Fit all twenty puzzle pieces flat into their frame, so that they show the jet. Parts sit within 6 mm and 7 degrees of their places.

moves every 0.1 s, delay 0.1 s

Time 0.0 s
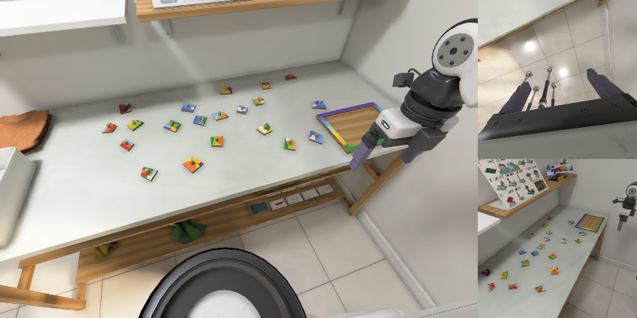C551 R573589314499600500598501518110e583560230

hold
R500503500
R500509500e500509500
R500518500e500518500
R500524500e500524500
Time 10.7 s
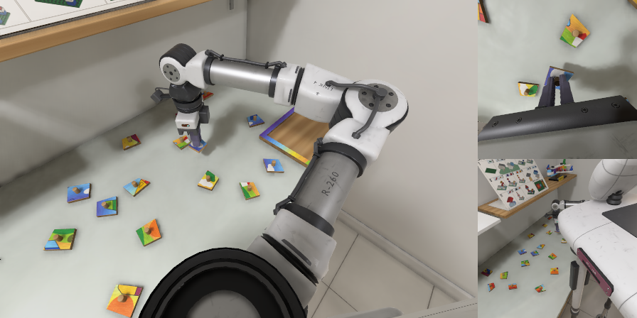C551 R471613354500600500509500600010e550556315

R523500507500519500500e512498489
R522500507500519500500e511497489
R522500507500519500500
R522500507500519500500
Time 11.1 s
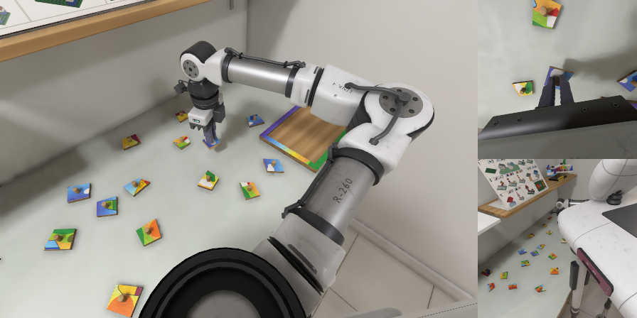C551 R480613357500600499538501593010e555555310

R522500507500519500500
R523500508500519500500
R523500508500519500500e507494490
R522500507500519500500
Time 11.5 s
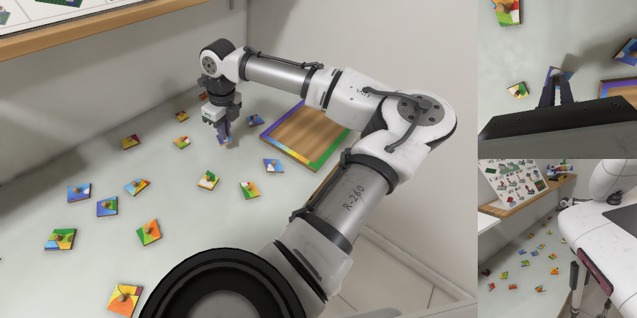C551 R490613360499600499562501578010e560554305

R522500507500520500500
R523500507500520500500
R523500507500519500500
R522500507500519499500e505496492
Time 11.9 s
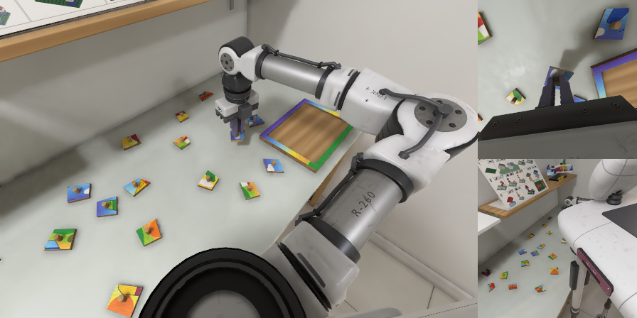C551 R500614363499600499583501556010e563553301

R522500508500519499500e504494492
R522500508500519500500e505497492
R522500507500519500500e505498492
R522500507500519500500e504497493
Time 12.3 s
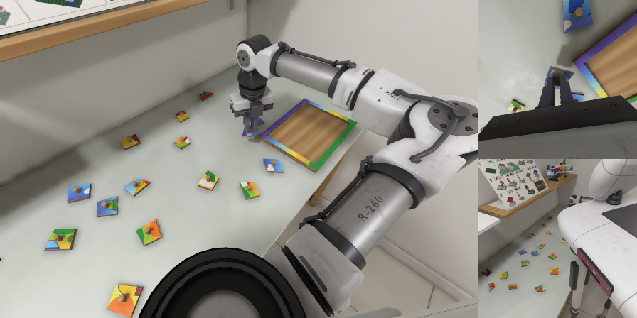C551 R509614366499600499595501530010e565552297

R523499508500519500500e504497493
R523500507500519500500e504499494
R523501507500519500500e504499494
R524502508500518500500e503499495
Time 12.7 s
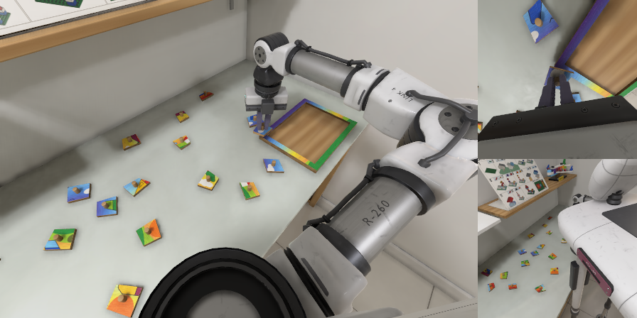C551 R519614369499600499600501502010e567551295

R526504509500514500500
R525508508500509500500
R518510505500505499500
R509509503
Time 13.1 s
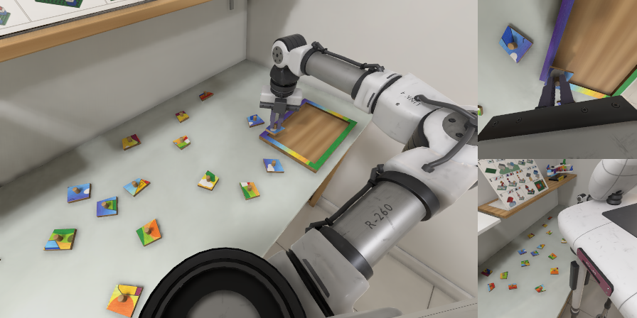C551 R530616373499600499599501483010e568552293

R503505501
hold
hold
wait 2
R500504500
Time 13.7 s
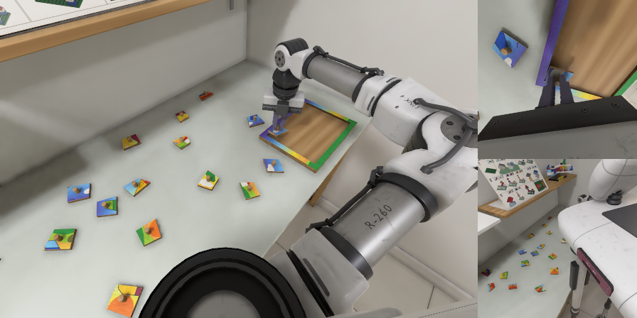C551 R531618373500600499599500483010e569553293

R500508500
R500511500
R500510500
R499507500
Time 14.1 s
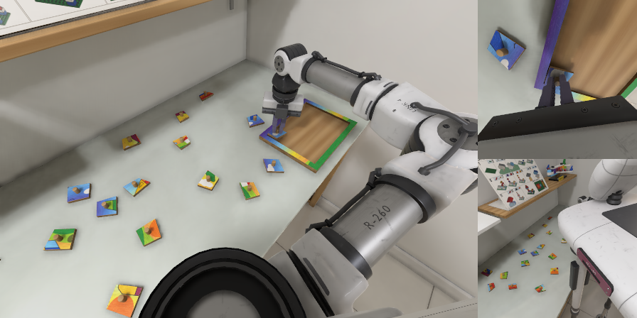C551 R531621373500600499598500483010e569555293

R499504500
R499503500e500498499
R499502500
R499501500
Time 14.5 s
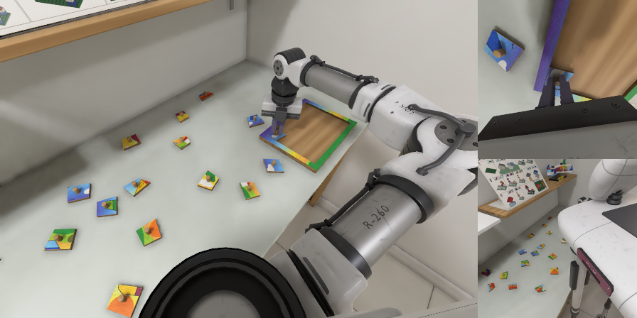C551 R531623373500600499598500483010e569556293

hold
hold
R499501500500500500512
hold
hold
R500501500
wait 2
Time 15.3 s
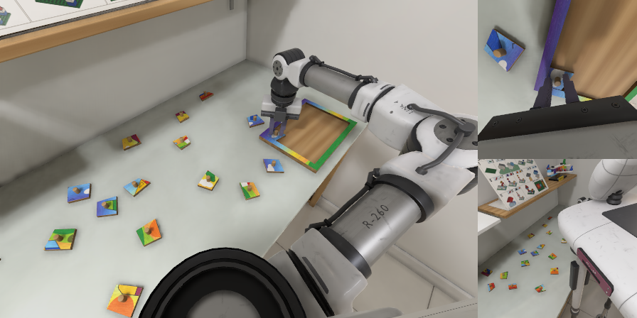C551 R531624373500600499598500483022e569556293

R500496500
R500489500
R496483498500499500500
R489479495500498500500
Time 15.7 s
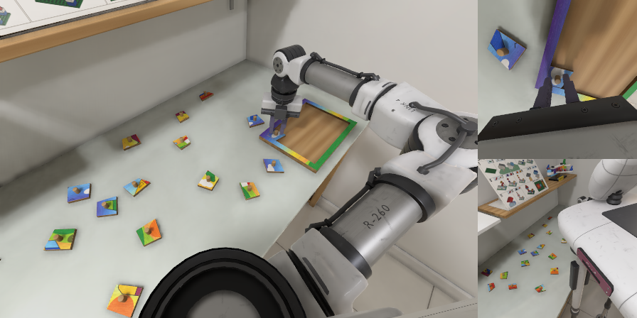C551 R531621373500600499599500483022e569555293

R477481492500495500500e496488499
R465487487500491500500e494488502
R456493483500488500500e493492506
R451498482500487500500e492495509
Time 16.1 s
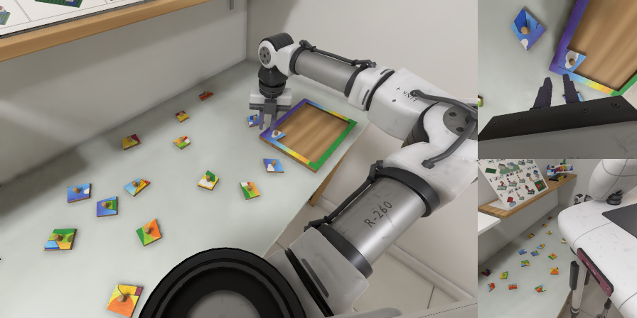C551 R519614369500600500600500493022e567550293

R449500481500487501500e490497512
R449500481500487501500e488497514
R450500481500487500500e485497517
R449500480500486500500e484507522
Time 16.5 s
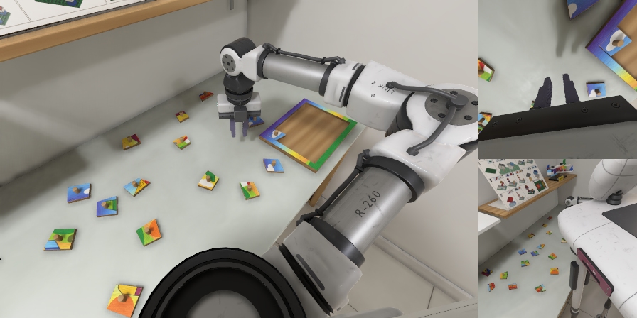C551 R497613361500600500599500513022e563548298

R449500480499486500500e484516525
R450501481499487501500e480511525
R449500481500487501500e475502524
R449500480500486500500e471499524
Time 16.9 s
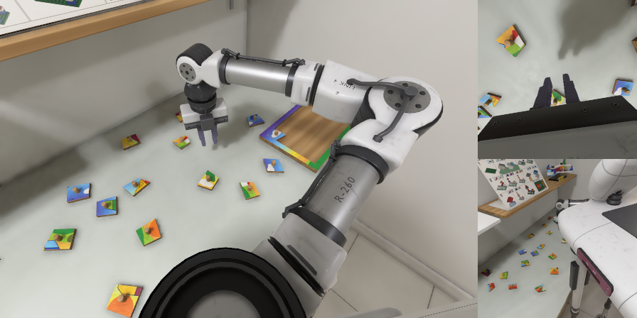C551 R475613352500600499595501532022e555552308

R449500480500486500500e468499524
R449500481500486500500e467499523
R449499481500486501500e463499522
R450500481500487500500e460500521
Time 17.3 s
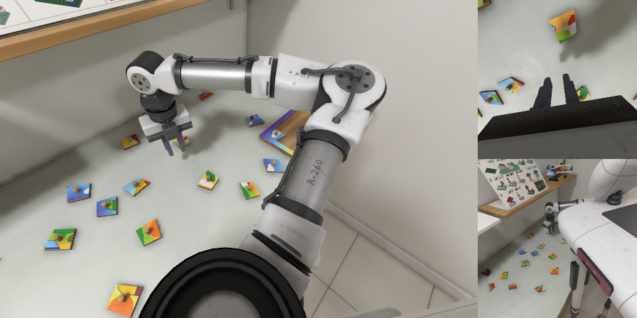C551 R453613344500600500586500552022e541551319

R450500480500487500500e457501520
R449500480500486500500e456501518
R449500481500486501500e454501515
R449501480500487501500e453501512
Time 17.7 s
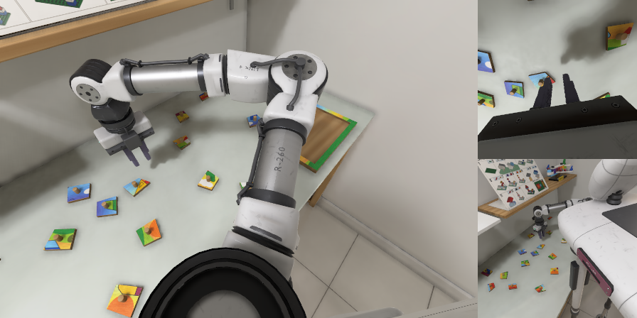C551 R431613335500600500573500568022e522551328

R450500480500487500500e451501509
R450500480500486500500e450503507
R450500481500488501500e451504504
R451501481500490501500e451505501
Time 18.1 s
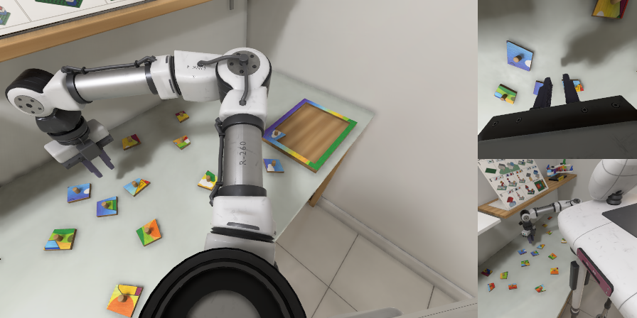C551 R409614327500600499558500581022e501552332

R457504483500493500500e455504498
R466508486500496500500
R478510491
R489511496
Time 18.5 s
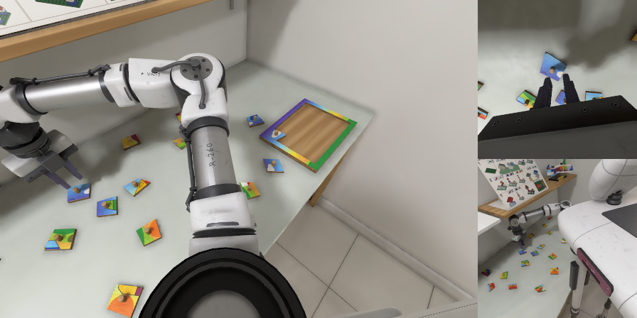C551 R392616321501600499551500586022e482554331

R495508499
hold
hold
hold
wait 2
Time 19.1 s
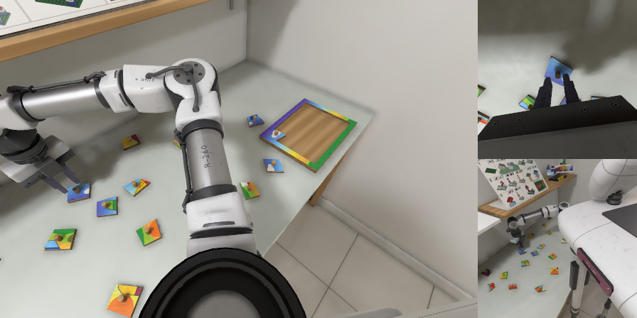C551 R390618320500600499551500586022e479556331

R501503500
R501507500
R500512501
R500514501
R500512500
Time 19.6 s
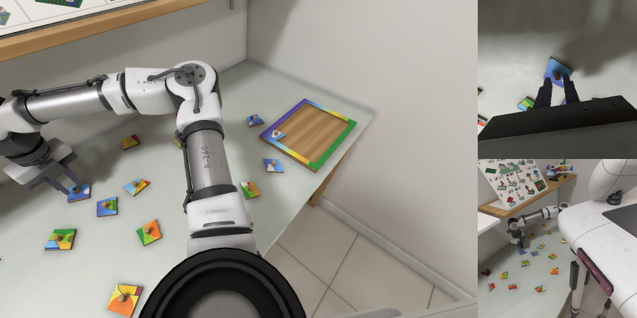C551 R390621320500600499551500586022e479557332

R500508500500500500477e500501500
R500505500
hold
R500501500
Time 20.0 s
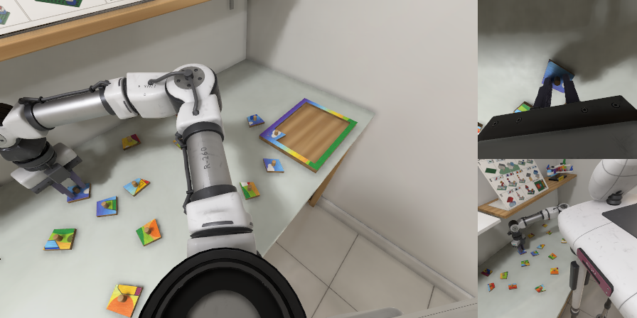C551 R390625320500600499551500586021e478558332

hold
hold
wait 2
R500493500
R501485500
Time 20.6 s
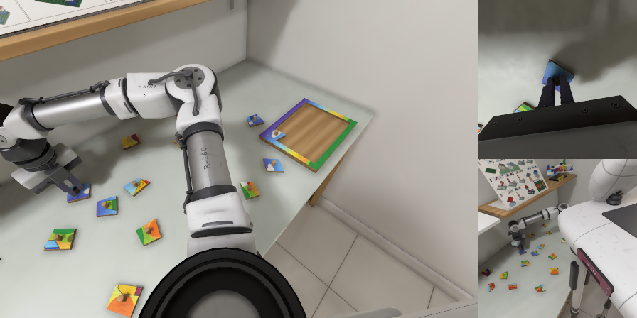C551 R391625320500600499551500586011e478559332

R506478503500502500500
R512476505500505500500
R522480509500510500500e523486500
R529486512500514500500e531486500
